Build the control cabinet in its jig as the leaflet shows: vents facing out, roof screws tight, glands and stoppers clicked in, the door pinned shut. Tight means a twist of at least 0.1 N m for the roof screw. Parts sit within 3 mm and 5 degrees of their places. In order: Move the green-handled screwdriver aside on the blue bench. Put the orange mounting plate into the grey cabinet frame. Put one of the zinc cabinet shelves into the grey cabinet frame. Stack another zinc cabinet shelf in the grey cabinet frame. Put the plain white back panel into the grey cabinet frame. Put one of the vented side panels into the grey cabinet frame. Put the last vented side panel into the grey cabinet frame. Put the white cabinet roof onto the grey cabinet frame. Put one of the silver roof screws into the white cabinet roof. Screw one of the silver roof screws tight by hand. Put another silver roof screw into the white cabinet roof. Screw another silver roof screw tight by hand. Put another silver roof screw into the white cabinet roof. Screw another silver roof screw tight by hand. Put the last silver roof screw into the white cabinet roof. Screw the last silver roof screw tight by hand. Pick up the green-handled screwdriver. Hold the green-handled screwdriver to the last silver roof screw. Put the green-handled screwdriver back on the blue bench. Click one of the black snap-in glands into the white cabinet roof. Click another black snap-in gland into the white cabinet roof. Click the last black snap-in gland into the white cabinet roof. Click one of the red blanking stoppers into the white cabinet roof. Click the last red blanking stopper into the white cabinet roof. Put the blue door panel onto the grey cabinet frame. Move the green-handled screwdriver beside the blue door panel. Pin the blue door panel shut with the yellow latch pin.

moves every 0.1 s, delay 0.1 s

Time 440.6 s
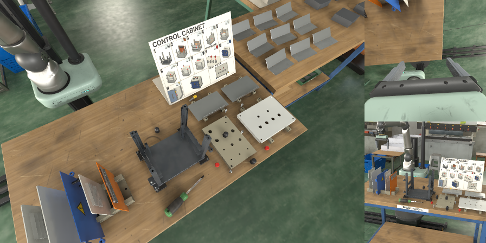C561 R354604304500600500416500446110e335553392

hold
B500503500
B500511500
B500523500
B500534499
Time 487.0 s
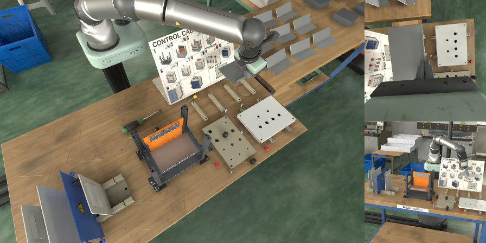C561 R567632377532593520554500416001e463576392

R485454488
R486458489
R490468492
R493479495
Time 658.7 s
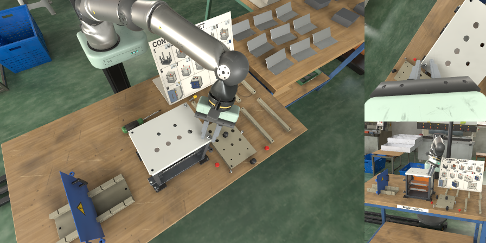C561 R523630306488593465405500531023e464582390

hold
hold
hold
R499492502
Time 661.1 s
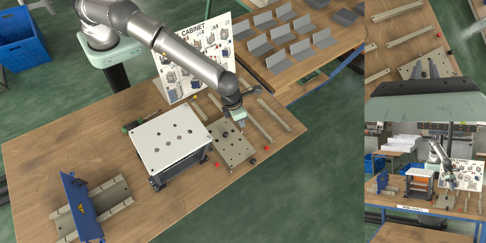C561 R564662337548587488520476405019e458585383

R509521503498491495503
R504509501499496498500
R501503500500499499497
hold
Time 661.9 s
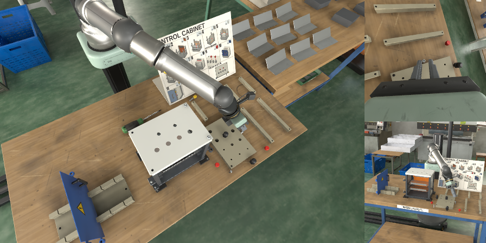C561 R568672338556583493533470410018e458594379

R501506500
R502512500
R504515500
R505514500
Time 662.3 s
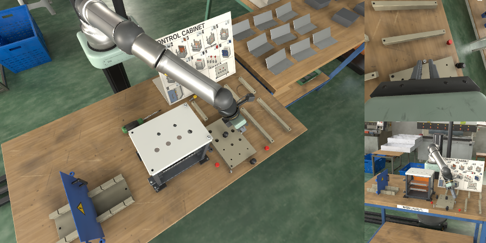C561 R569676338556583493533471410018e459596379

R505513500
R504510499
R504508500
R504506500
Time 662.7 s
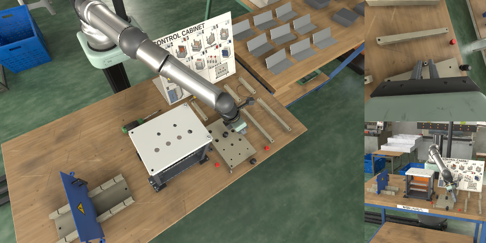C561 R571681338556583493533471410018e461602380

hold
hold
R500500499500500500483
hold
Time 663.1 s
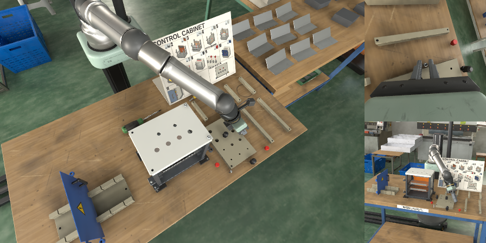C561 R572682338556583493533470410010e463604380

hold
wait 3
R500492500
R500483500
R498475499
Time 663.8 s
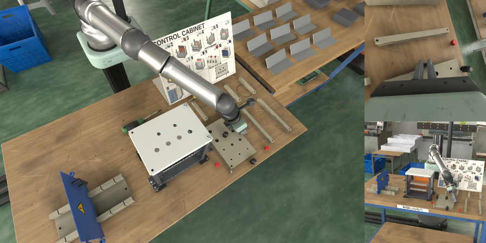C561 R572681338556583493533471410010e463603380

R496469497
R493460495
R490453494500501500500
R488450493
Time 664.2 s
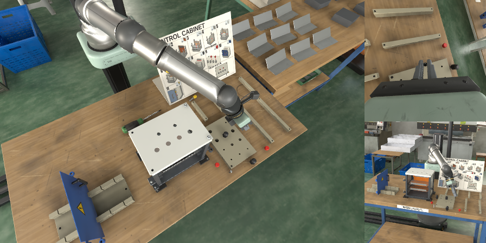C561 R570667337556583493533470410010e460594380

R489451493500501501500
R489451492
R488450492500501500500
R485451490
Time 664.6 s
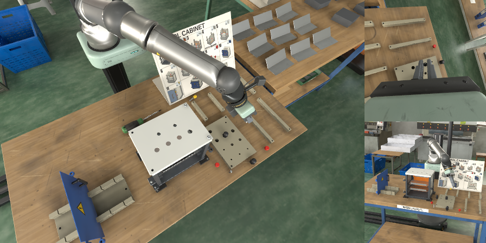C561 R565645333555583492532470410010e454581381

R483454488500501500500
R476459484501502500500
R469466480
R463475475500501500500
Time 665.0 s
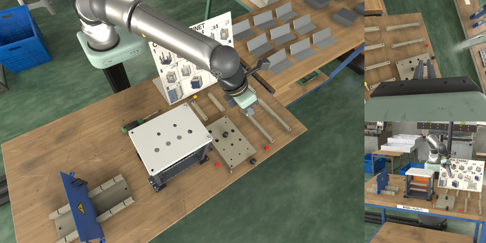C561 R557624328555583491530471409010e448572382

R461484473500501500500
R458492473500501500500e468492488
R456498472500501500500e467495487
R456501471500501500500
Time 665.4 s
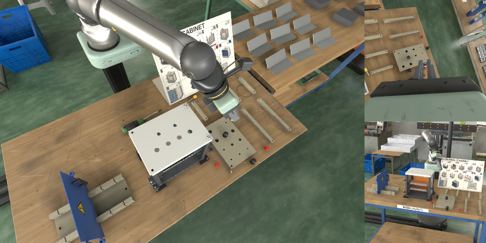C561 R539616317555583490528470409010e435566378

R457501472500501500500
R457502472
R457503472500501500500
R457505471
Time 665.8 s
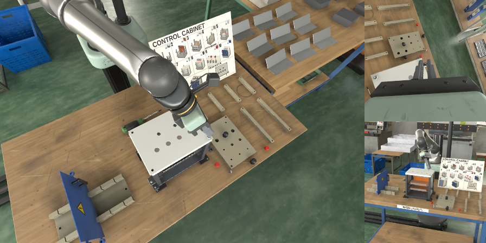C561 R519617305555583489527470408010e422565374

R457505472500501500500
R457507472501502500500
R457508472
R460508473
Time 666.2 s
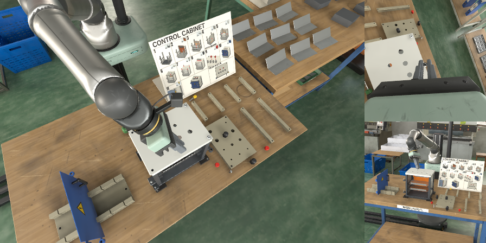C561 R500619293555583489525471408010e411567370

R464507477500501500500
R474505483
R483503489
R492502494
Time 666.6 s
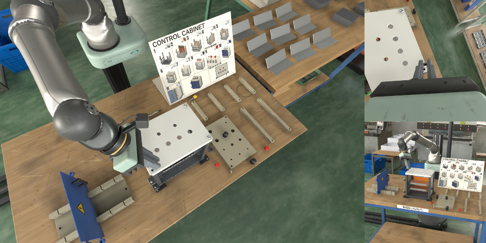C561 R484622283555583488524471407010e405572367

hold
R500500500
hold
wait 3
R499503500
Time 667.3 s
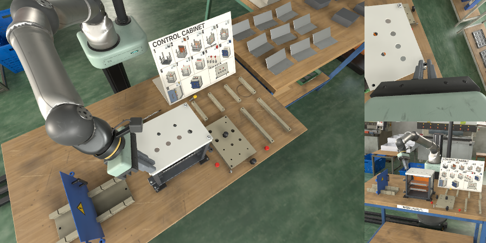C561 R482623281555583488524471407010e404573366

R498506500
R497507500
R498506500
R502504500
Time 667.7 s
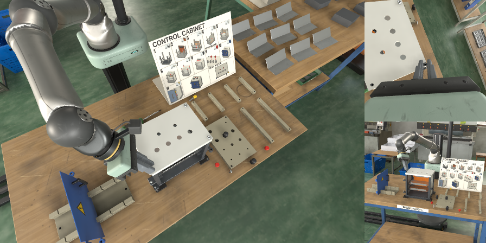C561 R481625281555583488524471407010e403573366

R504504500
R502505500
R499505500
R499503500
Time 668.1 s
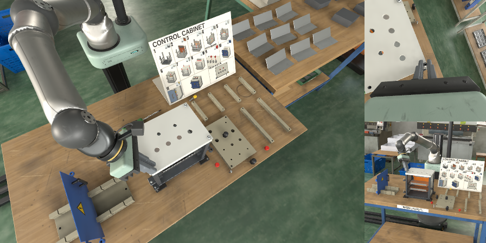C561 R482627281555583488524471407010e404574366

hold
hold
hold
R500501500
R500502500500500500514
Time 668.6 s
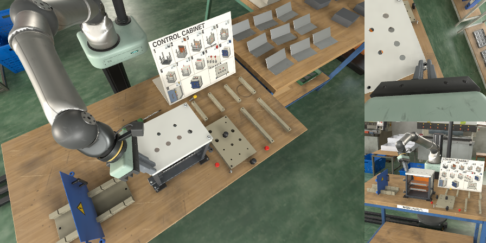C561 R482627281555583488524471407010e403574366

R500502500500500500507
R500501500500501501500
R500500500503504502500
R501500500506508504500
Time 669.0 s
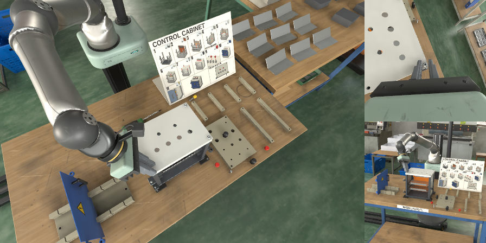C561 R482628281554583488523472407017e404574366

R501501499509511505500
R501501499511513506504
R500502500511514507500
R501501500511514507500
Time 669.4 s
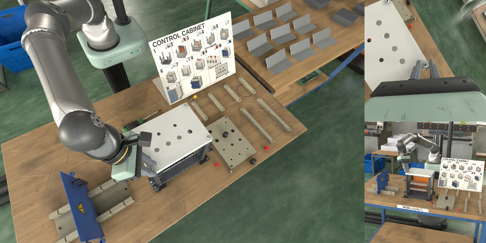C561 R482628281545589492507487401021e411576366

R501501500509511506500
R501502500507508504500
R500500500504505502500
hold
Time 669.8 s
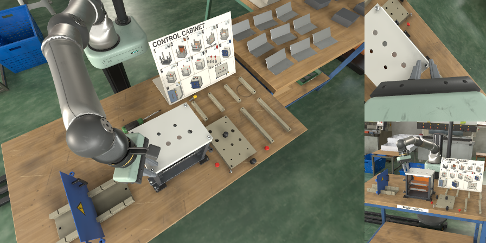C561 R483629281538592497492500400021e421583365

hold
R499501500
hold
hold
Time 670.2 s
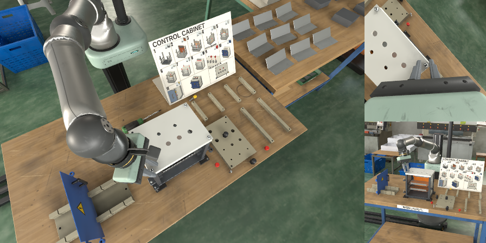C561 R482629281538593497492500400021e422584364

hold
R500501500
R500501500500500501480
R500501500
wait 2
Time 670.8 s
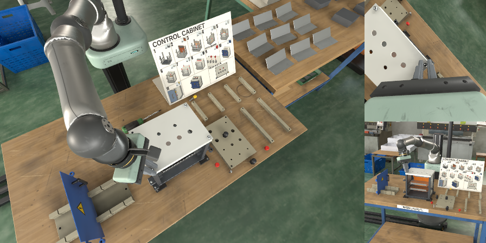C561 R482629281537593497492500400010e423584364

R500501500500501500500
R500501500500508500500
R500501499500517500500
R500501499500522500500
R500501499500524500500e489478508
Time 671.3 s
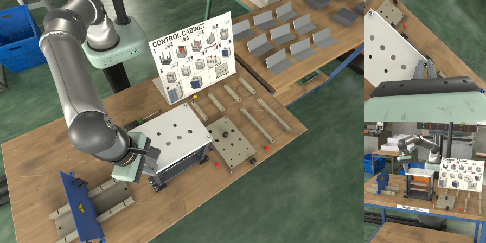C561 R482629281536593492479499402010e420578366

R500501499501526500500
R499501499501527500500
R499501499500529500500
R499501499500530500500
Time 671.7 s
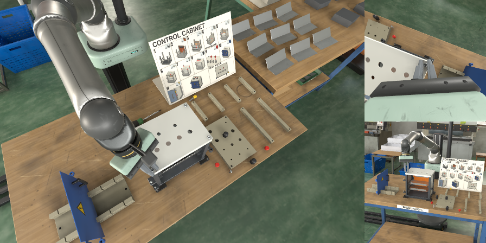C561 R482629280530593478443500418010e418569370

R499501499500531500500
R499501499501532500500
R498501499501532500500
R498501499500532500500
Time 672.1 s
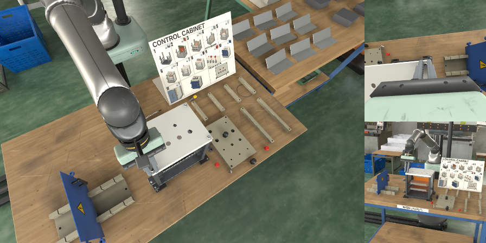C561 R482629280517593467411500454010e424563375

R498501499500532500500
R498501499500531500500
R498501499500530500500
R498501500500529500500
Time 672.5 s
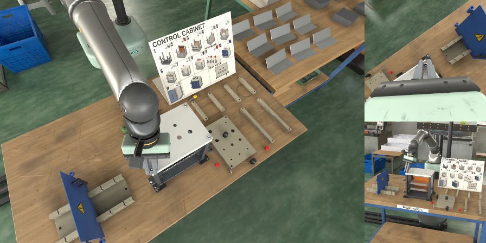C561 R481629280500593463400500500010e434565378

R498501500500527500500
R498501500500525500500
R498502500500522500500
R499502500500519500500
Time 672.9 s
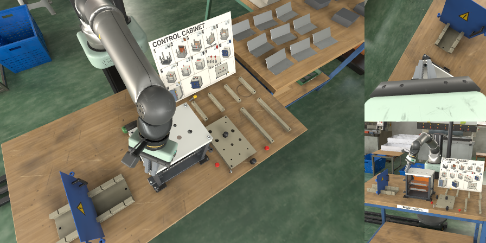C561 R480629280484593466409500541010e443574377

R499502500500511500500
R499502500500504500500
hold
hold
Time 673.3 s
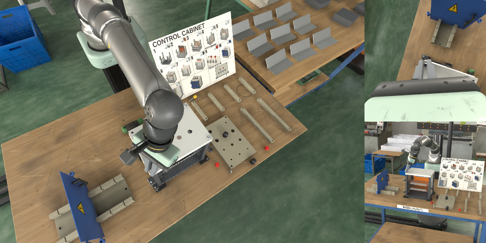C561 R480629280479593469418500557010e446581375

R500502500500499500514
R500502500500499500506
hold
R500499500
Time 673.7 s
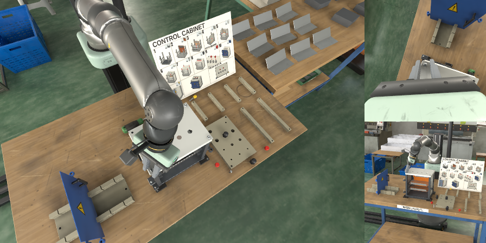C561 R480630280479593469418500557016e446581375

R500499499500498500505
R501499499500487500500
R501499499500474500500
R501498500500466500500
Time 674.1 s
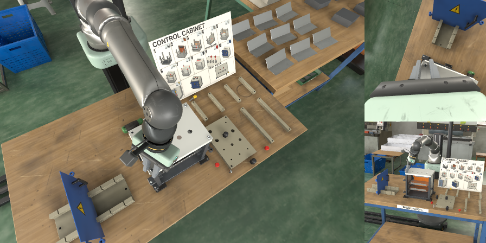C561 R480630279481593467413500550021e445577376

R502499500501462500500
R503499500501460500500
R502499500500458499500
R502499501500456499500e465493490
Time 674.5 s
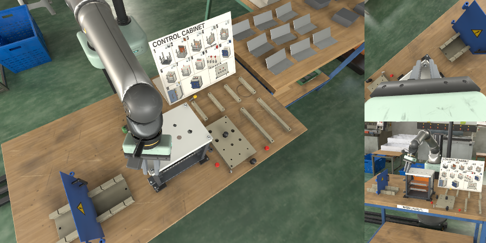C561 R481629279501593463400499496021e434565378

R502500501500455500500
R502500501500455500500
R503501502501456500500
R501500501500458500500
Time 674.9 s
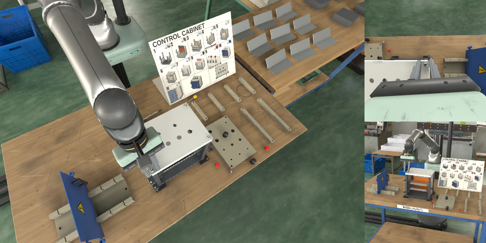C561 R482629280524593472425500434021e421565373

R501501501500461500500
R500501502500464499500
R501502502500469500500
R500501501500482500500
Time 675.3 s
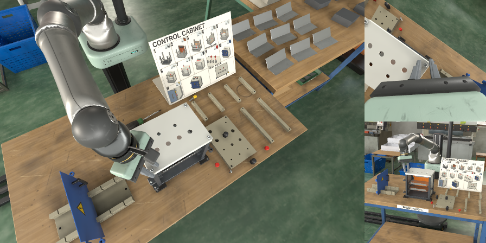C561 R482629281536593491476500403021e419577366

R501501500500494500479
R500500500
hold
hold
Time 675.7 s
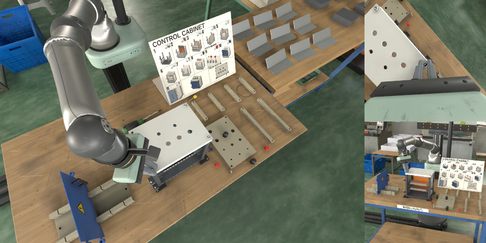C561 R482629281537593497492500400010e423584364

R500501500500502500500
R500501500500510500500
R500501499500519500500
R500501499500524500500
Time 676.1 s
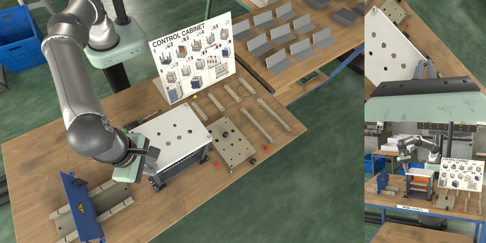C561 R482629281537593494485500401010e420581365

R500501499501527500500
R499501499501530500500
R499501499501532500500
R499501499501533500500e509484512
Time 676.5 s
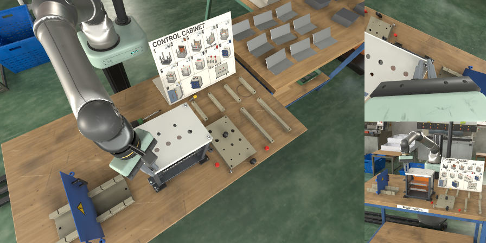C561 R482629280531593478442500419010e419567372

R499501499501534500500
R499501499501535500500
R498501499500536500500
R498501499500536500500
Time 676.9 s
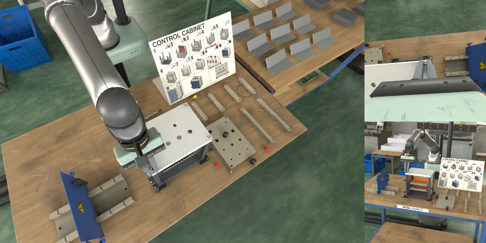C561 R482629280518593467412500453010e424563376

R498501500501535500500
R498501500501534500500
R498501500500532500500
R498501500500530500500
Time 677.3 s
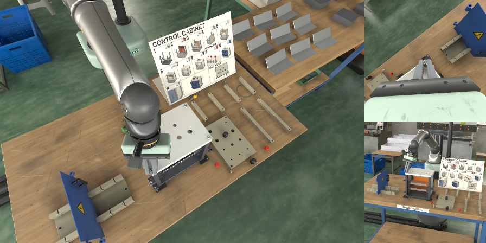C561 R481629279498593463400500505010e435565379

R498501500500529500500
R498501501500526500500
R499501500500522500500
R499501500500513500500
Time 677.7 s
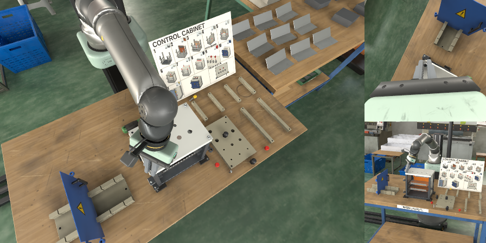C561 R480629280483593467412500547010e444575377

hold
hold
R500501500500500500515
R500501500500500500507
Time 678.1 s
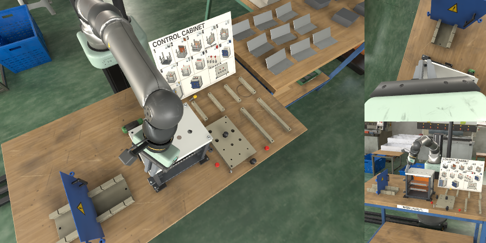C561 R480629280479593469418500557010e446581375

hold
hold
R500499500500497500505
R501499500500486500500
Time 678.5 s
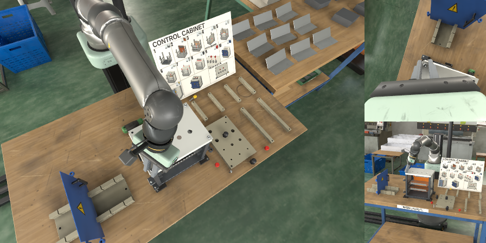C561 R480629280479593469418500557018e446580376

R501499499500475500500
R501498499500467500500
R502499499500462500500e472472502
R502499501500459500500
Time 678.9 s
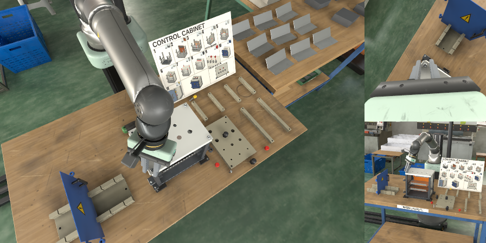C561 R480629279490593464404500526022e440569378

R502499501501457500500
R503499501501456500500
R503500500500455500500
R502500501500455499500
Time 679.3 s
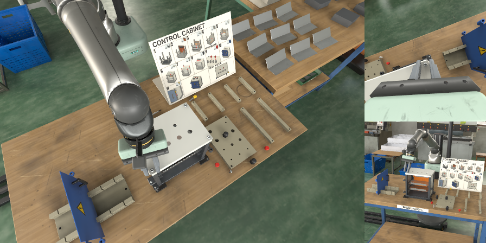C561 R482629280516593467411499455022e424564375

R502501502501457499500
R501501501500459500500
R501502501500460500500
R501501502500464500500
